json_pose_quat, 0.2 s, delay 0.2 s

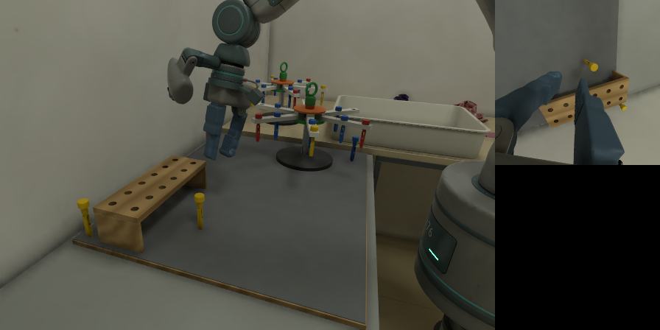R 657 66 163, 15 20 -97, 59 77 25, 28. Base. Camera 485 648 409, 15 -90 -41, -98 -18 3
{"arm": {"position": [0.657, 0.066, 0.163], "rotation": [0.040, 0.320, 0.939, 0.118], "gripper": 0.028}, "base": [0.000, 0.000, 0.000]}

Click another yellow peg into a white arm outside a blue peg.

{"arm": {"position": [0.672, 0.132, 0.140], "rotation": [0.041, 0.327, 0.936, 0.121]}}
